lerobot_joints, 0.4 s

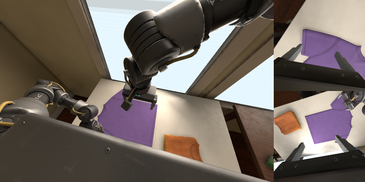R joints 125 -11 -98 119 -59 23 -136, 311 56 415, 0 0 -100, 1 100 0, 105. L joints 51 50 -116 134 -61 -57 107, 180 300 66, 0 0 -100, 85 52 0, 110. Torso joints 880. Base. Head 14 54. Camera 121 18 785, 56 14 -81, 25 -97 0
{"right_j1.pos": 125.3, "right_j2.pos": -10.5, "right_j3.pos": -98.5, "right_j4.pos": 119.3, "right_j5.pos": -59.1, "right_j6.pos": 22.6, "right_j7.pos": -136.1, "right_grip.pos": 95, "left_j1.pos": 50.6, "left_j2.pos": 49.8, "left_j3.pos": -116.4, "left_j4.pos": 134.3, "left_j5.pos": -60.6, "left_j6.pos": -56.6, "left_j7.pos": 106.5, "left_grip.pos": 100, "t1.pos": 879.7, "forward.pos": 0.0, "left.pos": 0.0, "turn_left.pos": 0.0, "pan.pos": 14.3, "tilt.pos": 54.4}

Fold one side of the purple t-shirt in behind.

{"right_j1.pos": 121.8, "right_j2.pos": -11.0, "right_j3.pos": -100.1, "right_j4.pos": 122.7, "right_j5.pos": -59.2, "right_j6.pos": 17.6, "right_j7.pos": -124.8, "right_grip.pos": 36, "left_j1.pos": 49.3, "left_j2.pos": 49.7, "left_j3.pos": -116.4, "left_j4.pos": 134.0, "left_j5.pos": -59.7, "left_j6.pos": -58.0, "left_j7.pos": 105.6, "left_grip.pos": 42, "t1.pos": 879.7, "forward.pos": 0.0, "left.pos": 0.0, "turn_left.pos": 0.0, "pan.pos": 14.3, "tilt.pos": 54.4}
